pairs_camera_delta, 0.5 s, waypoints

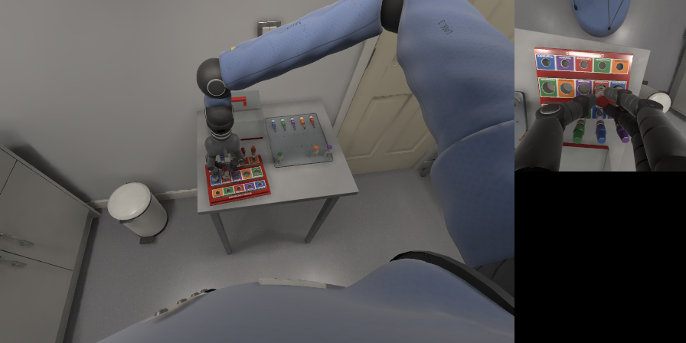R -114 -14 862, -5 56 83, -98 15 -16, 9, tips 0 -16 177, 15 15 178, -15 15 178. Base. Head -8 57. Camera 1672, 0 -54 -84

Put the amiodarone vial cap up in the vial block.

position x=+0 y=+7 z=+10 rotation rx=+0.2 ry=+0.2 rz=-0.1 grip=-9 thumb thumb_x=+0 thumb_y=+6 thumb_z=-2 index index_x=+0 index_y=-5 index_z=-2 middle middle_x=+0 middle_y=-3 middle_z=-1 | base forward=+0 left=+0 turn_left=+0.0 | head pan=+0.0 tilt=-0.2
